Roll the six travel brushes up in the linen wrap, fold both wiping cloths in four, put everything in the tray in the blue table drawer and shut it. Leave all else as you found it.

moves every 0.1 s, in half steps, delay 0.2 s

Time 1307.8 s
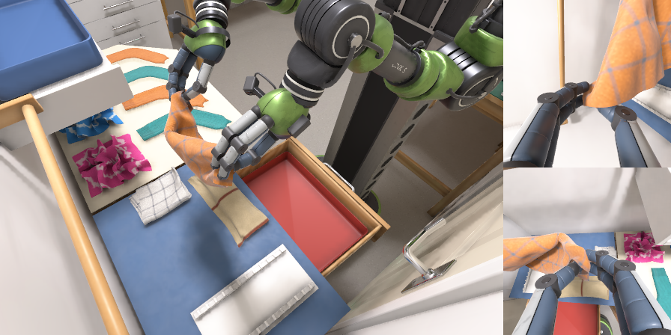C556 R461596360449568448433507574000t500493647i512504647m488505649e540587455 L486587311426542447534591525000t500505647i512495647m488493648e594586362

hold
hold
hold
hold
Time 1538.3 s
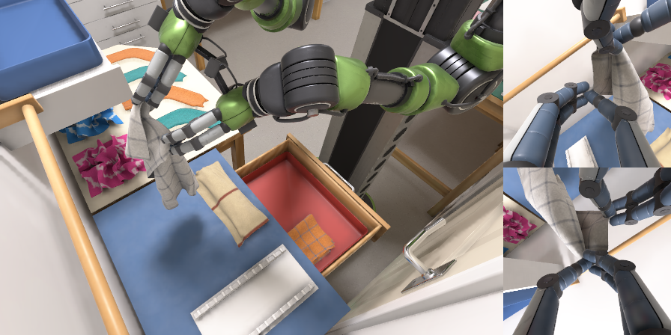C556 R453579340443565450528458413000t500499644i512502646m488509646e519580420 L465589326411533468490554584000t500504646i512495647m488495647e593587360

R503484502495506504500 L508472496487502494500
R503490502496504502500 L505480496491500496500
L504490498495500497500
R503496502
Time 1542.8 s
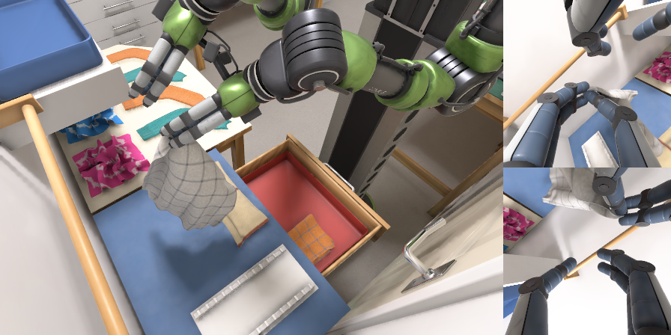C556 R454575341439561450525456414030t500476646i512523647m488523647e520581420 L466583324413536466495562578000t500504646i512495647m488495647e590586359

hold
hold
hold
hold
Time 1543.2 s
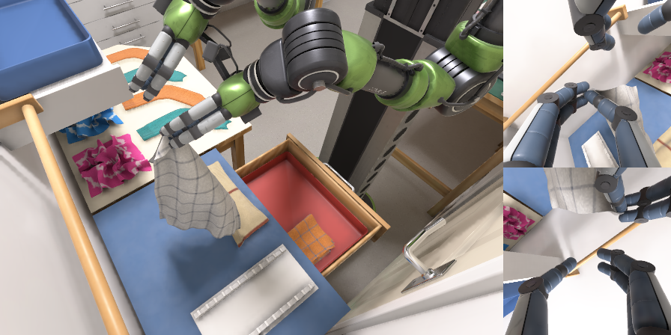C556 R454574342438561450526455414030t500476646i512523647m488523647e520581421 L466583324413536466495562578000t500504646i512495647m488495647e590586359

hold
hold
hold
hold
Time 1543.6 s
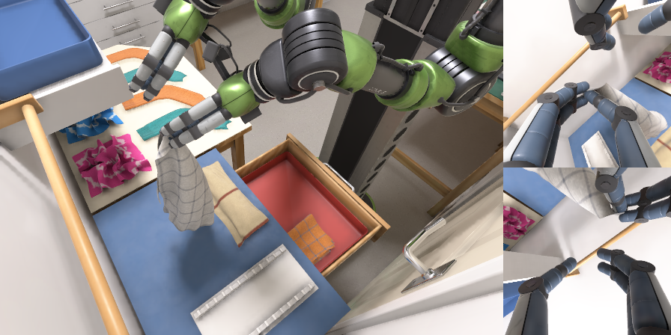C556 R454574342438561450526455414030t500476646i512523647m488523647e520581421 L466583324413536466495562578000t500504646i512495647m488495647e590586359

hold
hold
hold
hold
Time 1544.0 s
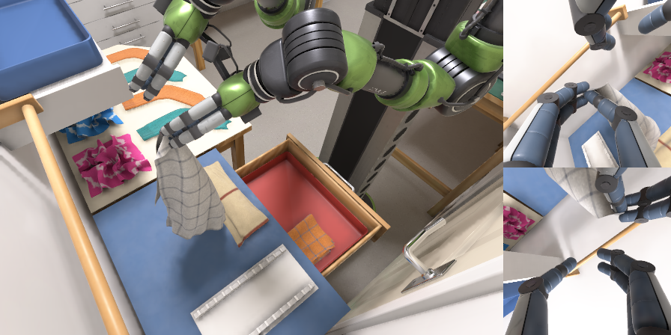C556 R454574342438561450526455414030t500476646i512523647m488523647e520581421 L466583324413536466495562578000t500504646i512495647m488495647e590586359

hold
hold
hold
hold
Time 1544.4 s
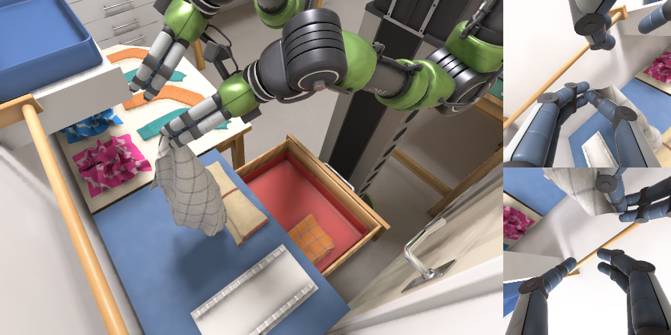C556 R454574342438561450526455414030t500476646i512523647m488523647e520581421 L466583324413536466495562578000t500504646i512495647m488495647e590586359

hold
hold
hold
hold
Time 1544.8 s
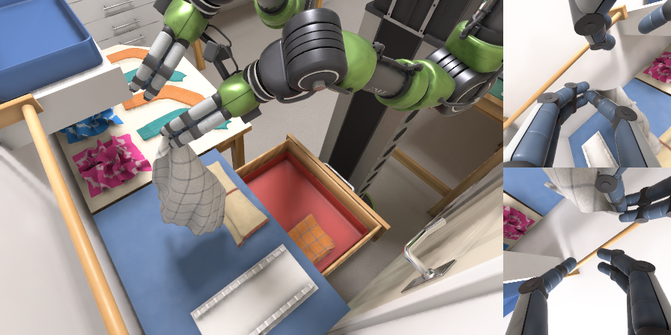C556 R454574342438561450526455414030t500476646i512523647m488523647e520581421 L466583324413536466495562578000t500504646i512495647m488495647e590586359

hold
hold
hold
hold
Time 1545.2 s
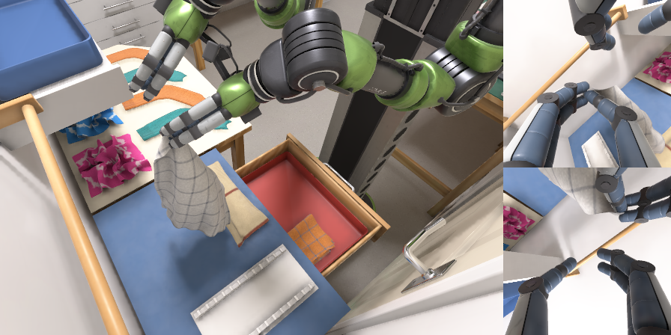C556 R454574342438561450526455414030t500476646i512523647m488523647e520581421 L466583324413536466495562578000t500504646i512495647m488495647e590586359

hold
hold
hold
hold
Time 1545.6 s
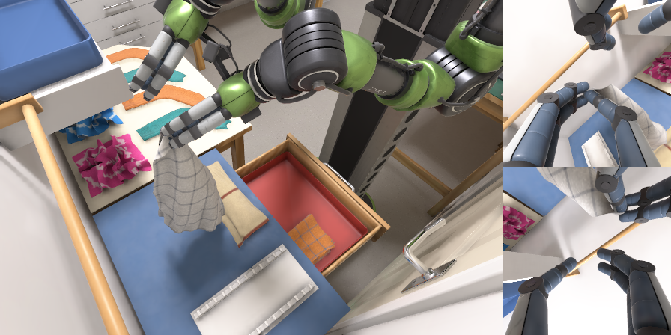C556 R454574342438561450526455414030t500476646i512523647m488523647e520581421 L466583324413536466495562578000t500504646i512495647m488495647e590586359

hold
hold
hold
hold
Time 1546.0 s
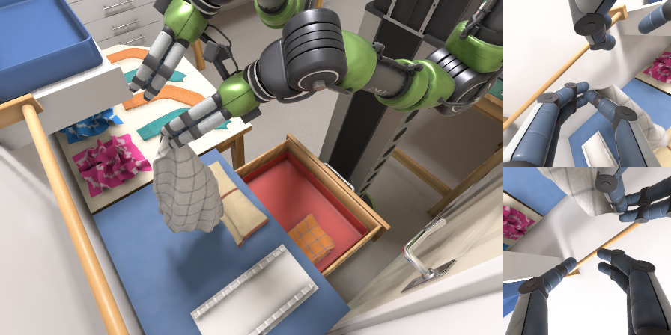C556 R454574342438561450526455414030t500476646i512523647m488523647e520581421 L466583324413536466495562578000t500504646i512495647m488495647e590586359

hold
hold
hold
hold
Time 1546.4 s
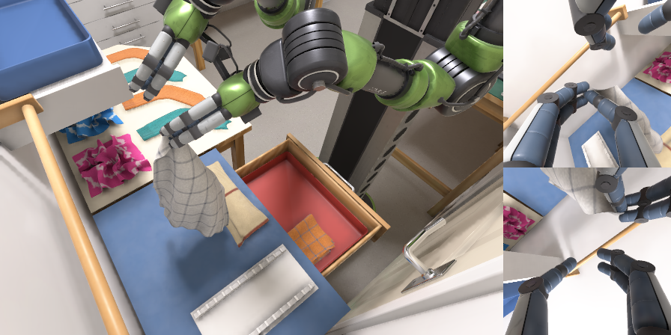C556 R454574342438561450526455414030t500476646i512523647m488523647e520581421 L466583324413536466495562578000t500504646i512495647m488495647e590586359

hold
hold
hold
hold
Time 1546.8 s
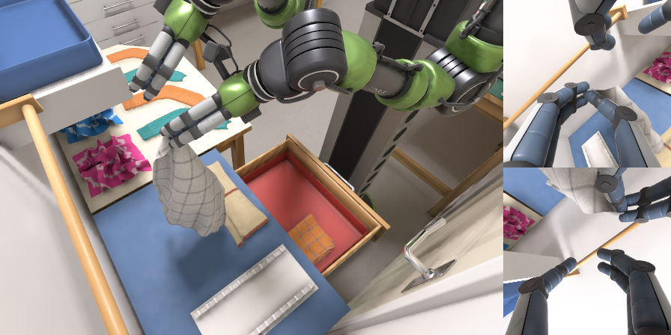C556 R454574342438561450526455414030t500476646i512523647m488523647e520581421 L466583324413536466495562578000t500504646i512495647m488495647e590586359

hold
hold
hold
hold
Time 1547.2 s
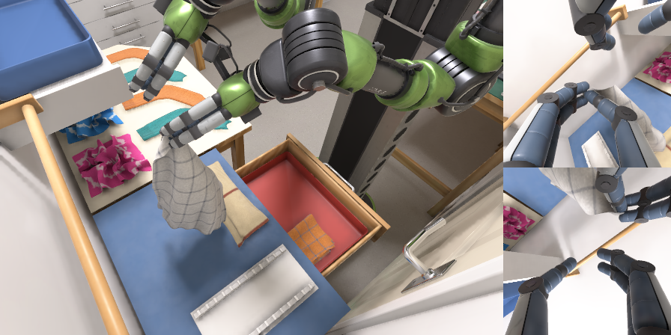C556 R454574342438561450526455414030t500476646i512523647m488523647e520581421 L466583324413536466495562578000t500504646i512495647m488495647e590586359

hold
hold
hold
hold
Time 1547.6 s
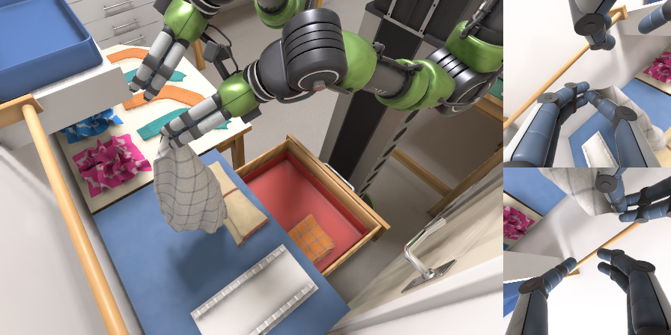C556 R454574342438561450526455414030t500476646i512523647m488523647e520581421 L466583324413536466495562578000t500504646i512495647m488495647e590586359

hold
hold
hold
hold
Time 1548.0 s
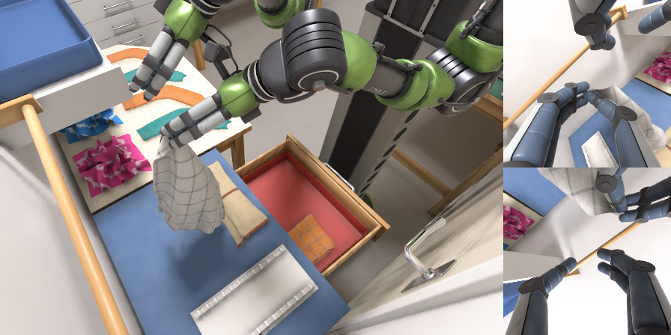C556 R454574342438561450526455414030t500476646i512523647m488523647e520581421 L466583324413536466495562578000t500504646i512495647m488495647e590586359

hold
hold
hold
hold
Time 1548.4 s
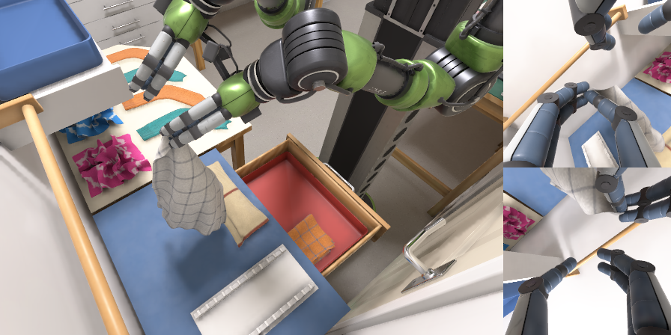C556 R454574342438561450526455414030t500476646i512523647m488523647e520581421 L466583324413536466495562578000t500504646i512495647m488495647e590586359

R503504507494502498500 L503496502498500499500
R503510510490504497500 L503496502497500498500
R504518518481508496500 L506494502492500497500
R505524523475512494500 L507492500489502495500
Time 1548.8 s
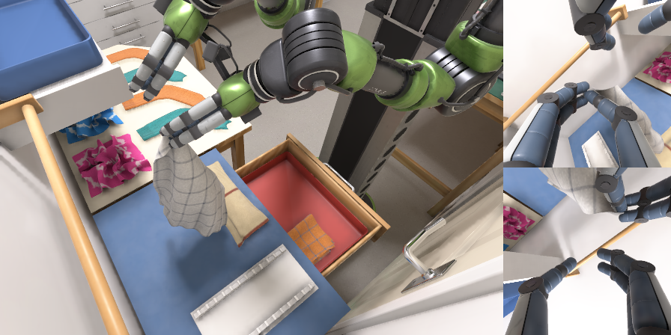C556 R454574343438560449525454415030t500476646i512523647m488523647e521581423 L467583324413536466495563578000t500504646i512495647m488495647e590586359

R508532527469516492500 L509490501489502492500
R509534529466516493500 L507490500489502492500
R509536529466516493500 L507490500489502492500
R508536530466516493500 L508490499487502494500
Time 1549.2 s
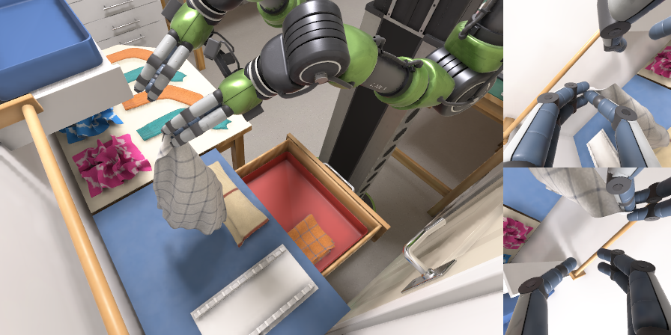C556 R455579346436554445516440422030t500476646i512523647m488523647e524584432 L468582324414537464498567574000t500504646i512495647m488495647e589586358

R508536530464518492500 L510490500487502494500
R509536529463518493500 L510492500489500492500
R509536529463516493500 L509492501489500492500
R509536529466516493500 L509492501489502492500
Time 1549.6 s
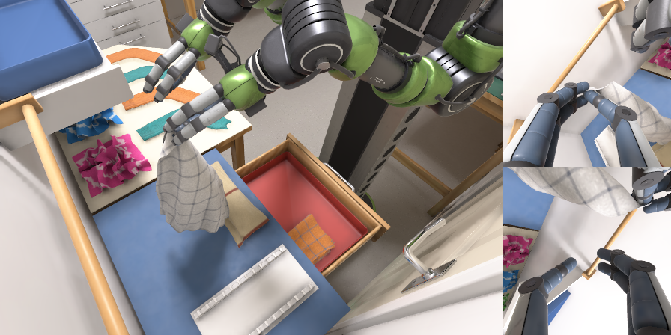C556 R456585351433546441507425434030t500476646i512523647m488523647e528586441 L469580324415538463502572569000t500504646i512495647m488495647e588586358

R509536529466516493500 L508490499489502492500
R510536527464516492500 L508490499489502492500
R511536525465516490500 L508490499487500494500
R514534522465516487500 L510492500487502494500
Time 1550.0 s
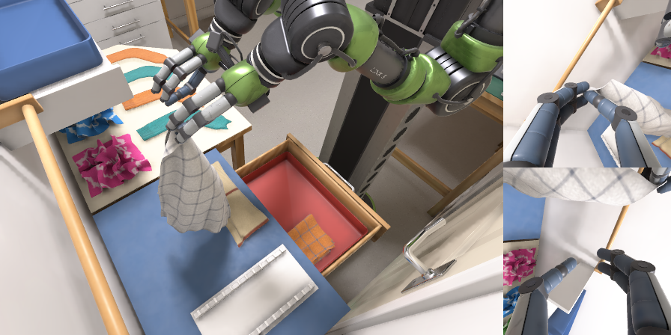C556 R457591355429536440497412452030t500476646i512523647m488523647e533587452 L470579323417540461506577564000t500504646i512495647m488495647e587586358

R516532519466514486500 L510492500489502492500
R517532517466512483500 L510492500489502492500
R518530513467510481500 L508492499490500493500
R519528511468508480500 L508494499490500493500
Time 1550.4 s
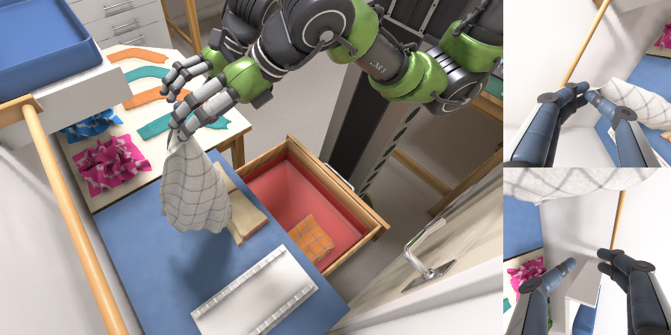C556 R459597359425528440486405473030t500476646i512523647m488523647e538586462 L471578323419541459511581558000t500504646i512495647m488495647e586586358

R521526508469508478500 L510494500490502493500
R523526506470506476500 L509494501490502493500
R524524505469506475500 L509494501489502495500
R525524503470504474500 L508496499489500495500
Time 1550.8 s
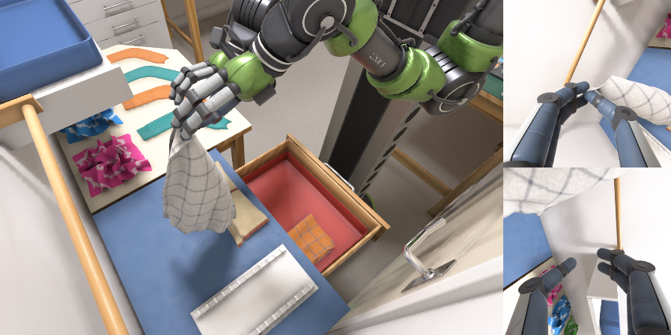C556 R462604361425525439471404496030t500476646i512523647m488523647e543584469 L473577323420542456515584552000t500504646i512495647m488495647e584586358

R526522499470502474500 L510496500489500495500
R526520499472502473500 L509496501492502494500
R527520497472500473500 L509496501492502494500
R528520495472500473500 L507496500492502494500
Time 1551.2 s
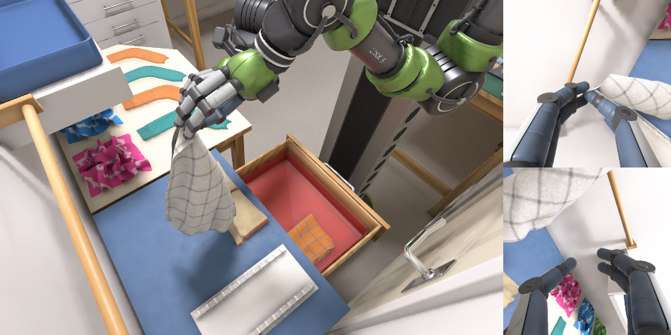C556 R466608361427526437455412515030t500476646i512523647m488523647e546583472 L474576322421541454519587546000t500504646i512495647m488495647e584586358

R528520495471500472500 L507496500492500494500
R528520495471500472500 L507496500492500494500
R528518495472498470500 L508496499492500494500
R528520495474498471500 L508496499491502496500
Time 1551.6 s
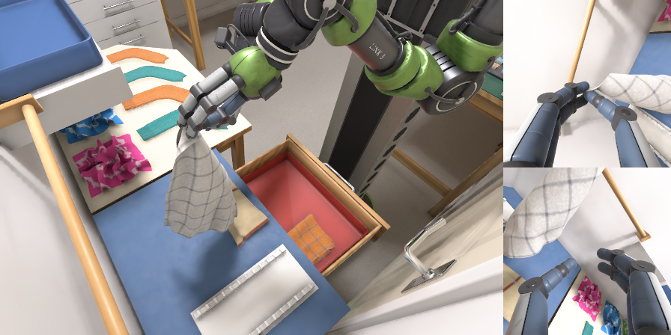C556 R471611361431527433443423528030t500476646i512523647m488523647e548582474 L475576322422542453522588542000t500504646i512495647m488495647e584586358

R528520495474500471500 L510496500491502496500
R528520495472500473500 L509496501492502494500
R528520495471500472500 L509496501492500494500
R527518497471500472500 L507496500492500494500
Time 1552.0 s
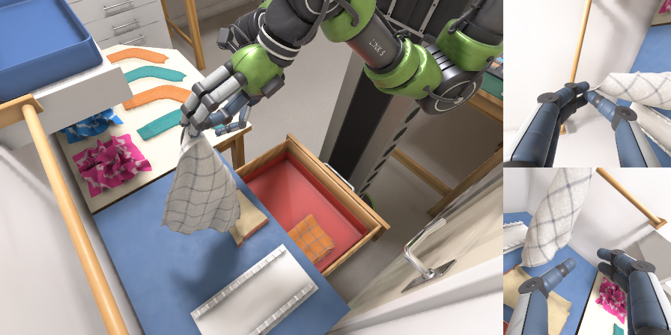C556 R475615359436528428430441539030t500476646i512523647m488523647e551582475 L476575322423542451525589537000t500504646i512495647m488495647e584586358

R527518497471500472500 L507496500491502496500
R528520495474500471500 L507496500491502496500
R528520495472500473500 L510496500492500494500
R528520495472498473500 L510496500492500494500
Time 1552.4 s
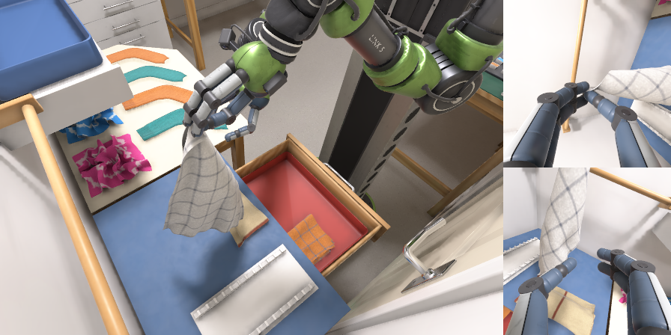C556 R480619358441526424421462548030t500476646i512523647m488523647e552581476 L477575322424542450529590532000t500504646i512495647m488495647e583586358

R528518495472498473500 L509496501492502494500
R525516496474500474500 L507498500492502494500
R520512497479500481500 L507498500
R516510499486500485500 L504498501497500498500
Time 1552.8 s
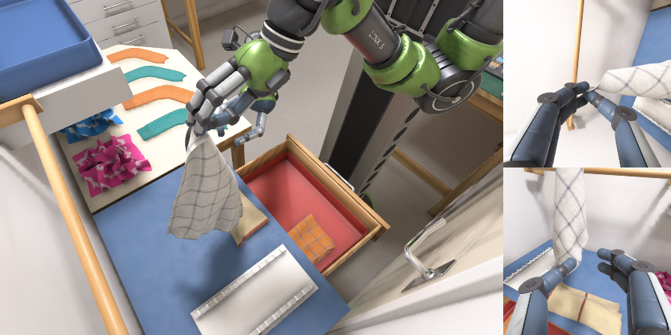C556 R485623357445523419416485553030t500476646i512523647m488523647e552581476 L479574322426542448532591527000t500504646i512495647m488495647e583586359

R510506500491500491500 L504498501497500500500
hold
hold
hold
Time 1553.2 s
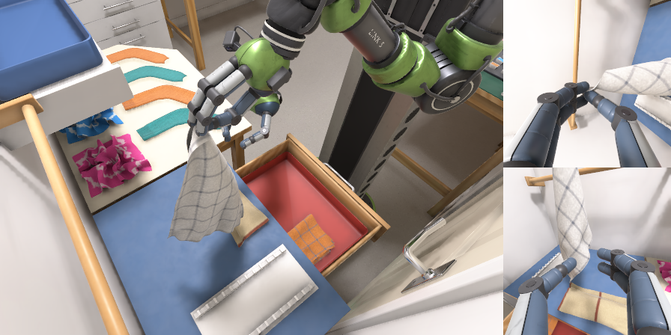C556 R488625357447520417416499554030t500476646i512523647m488523647e552581476 L479574322426542447534591525000t500504646i512495647m488495647e583586359

L503498502
hold
hold
hold
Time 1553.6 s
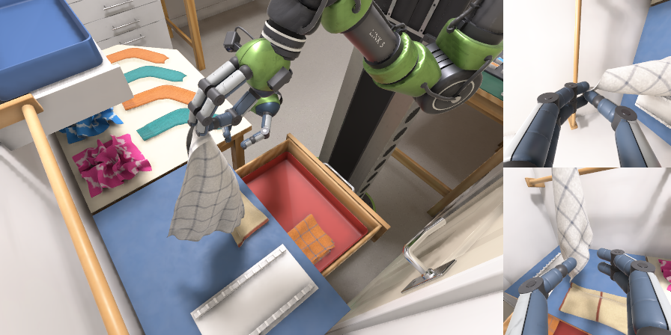C556 R488625357447520417416500554030t500476646i512523647m488523647e552581475 L479574322426542447534591524000t500504646i512495647m488495647e583586359

hold
hold
hold
hold
